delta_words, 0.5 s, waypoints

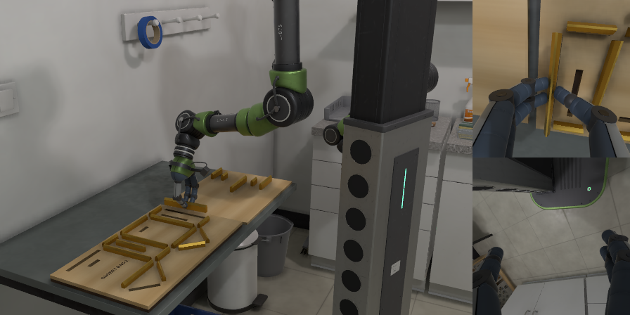R 432 680 1596, 19 96 -20, -65 28 70, 126, tips 0 -75 146, 12 74 147, -12 74 147. L -155 625 1433, 5 99 10, -44 11 -89, 4, tips 0 11 144, 12 -10 146, -12 -10 146. Base. Camera 1484, 0 32 95, 100 1 0

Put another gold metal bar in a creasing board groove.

R right 0 tipaway 0i500500500m500500500 L down 19 tipaway 1 close 4t500474485i500521489m500522489 B500500500
